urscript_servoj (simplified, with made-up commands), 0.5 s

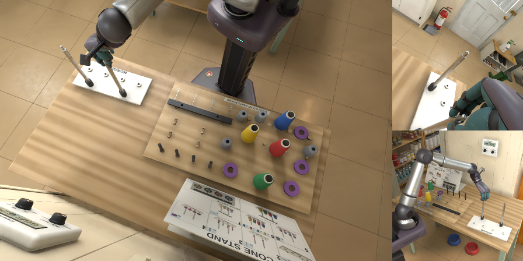R joints -10 35 -24 82 -25 56 86, 599 -158 238, 0 1 -100, 15 -99 -1, 6, tips 15 36 124, 21 57 126, 4 57 125, -13 50 122, -28 52 109. Torso joints 754. Base. Camera 764 361 871, -27 -20 -94, -65 76 2
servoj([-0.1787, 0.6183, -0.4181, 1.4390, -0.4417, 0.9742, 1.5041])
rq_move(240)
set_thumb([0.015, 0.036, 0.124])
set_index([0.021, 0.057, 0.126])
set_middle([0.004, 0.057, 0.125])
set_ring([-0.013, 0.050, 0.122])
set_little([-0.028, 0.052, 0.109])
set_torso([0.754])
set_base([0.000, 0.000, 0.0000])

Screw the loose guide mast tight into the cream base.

servoj([-0.1576, 0.8749, -0.5195, 1.0358, -0.1971, 1.5629, 1.9838])
rq_move(239)
set_thumb([0.015, 0.035, 0.124])
set_index([0.021, 0.059, 0.126])
set_middle([0.004, 0.058, 0.125])
set_ring([-0.013, 0.052, 0.122])
set_little([-0.028, 0.054, 0.109])
set_base([0.000, 0.000, 0.0004])
